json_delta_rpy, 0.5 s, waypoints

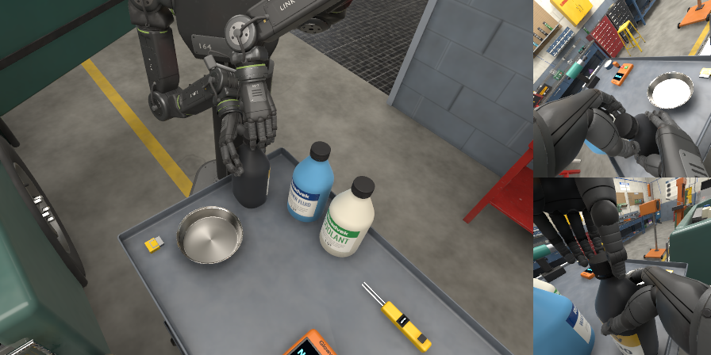R 412 106 961, 39 73 -56, 89 -46 0, 75, tips 14 2 106, 18 89 104, 4 90 106, -10 87 103, -23 83 88. L 416 103 1037, -1 0 -100, -91 -41 1, 50, tips 13 -8 104, 18 -71 106, 3 -71 105, -10 -71 102, -23 -73 92. Camera 957 162 1544, -64 -2 -77, -11 99 7

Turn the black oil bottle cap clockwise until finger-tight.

{"right": {"position": {"x": 0.3, "y": -0.1, "z": -1.1}, "rotation": {"roll": 0.0, "pitch": 0.2, "yaw": 0.0}, "grip": 0.75, "thumb": {"thumb_x": -2.0, "thumb_y": 38.0, "thumb_z": -4.0}, "index": {"index_x": -1.3, "index_y": -25.0, "index_z": 3.4}, "middle": {"middle_x": 0.5, "middle_y": -17.5, "middle_z": 0.9}, "ring": {"ring_x": 1.1, "ring_y": -10.0, "ring_z": 1.2}, "little": {"little_x": -0.3, "little_y": 1.0, "little_z": -1.0}}, "left": {"position": {"x": 1.0, "y": 0.5, "z": 1.3}, "rotation": {"roll": 0.6, "pitch": -0.7, "yaw": 9.1}, "thumb": {"thumb_x": 0.3, "thumb_y": 0.7, "thumb_z": 0.0}, "index": {"index_x": -0.5, "index_y": -0.3, "index_z": 0.0}, "middle": {"middle_x": 0.0, "middle_y": 0.1, "middle_z": 0.0}, "ring": {"ring_x": 0.0, "ring_y": -0.2, "ring_z": 0.0}}}
